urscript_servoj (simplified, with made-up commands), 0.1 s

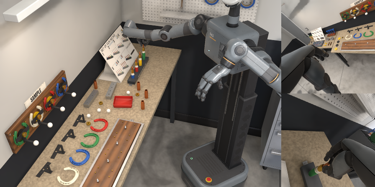R joints 30 48 49 27 -23 -108 129, 248 -755 1030, -1 0 -100, -99 14 1, 12, tips 17 33 123, 25 62 124, 6 61 124, -13 40 64. L joints 14 84 27 123 86 -97 34, 473 381 1430, 0 0 -100, -100 0 0, 96, tips 17 13 122, 29 -106 123, 6 -107 125, -18 -107 121. Torso joints 857. Base. Camera 1218 1259 2318, -33 -71 -63, -90 44 -3
right: servoj([0.5194, 0.8428, 0.8520, 0.4688, -0.4028, -1.8779, 2.2572])
right: rq_move(222)
right: set_thumb([0.017, 0.033, 0.123])
right: set_index([0.025, 0.062, 0.124])
right: set_middle([0.006, 0.061, 0.124])
right: set_ring([-0.013, 0.040, 0.064])
left: servoj([0.2394, 1.4719, 0.4752, 2.1446, 1.4954, -1.6857, 0.5867])
left: rq_move(0)
left: set_thumb([0.017, 0.013, 0.122])
left: set_index([0.029, -0.106, 0.123])
left: set_middle([0.006, -0.107, 0.125])
left: set_ring([-0.018, -0.107, 0.121])
set_torso([0.857])
set_base([0.000, 0.000, 0.0000])

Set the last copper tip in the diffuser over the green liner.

right: servoj([0.5191, 0.8420, 0.8496, 0.4696, -0.4012, -1.8743, 2.2529])
right: rq_move(201)
right: set_thumb([0.017, 0.029, 0.123])
right: set_index([0.025, 0.064, 0.125])
right: set_middle([0.006, 0.066, 0.125])
right: set_ring([-0.013, 0.041, 0.066])
left: servoj([0.2412, 1.4741, 0.4702, 2.1421, 1.4952, -1.6828, 0.5859])
set_base([0.000, 0.000, -0.0008])
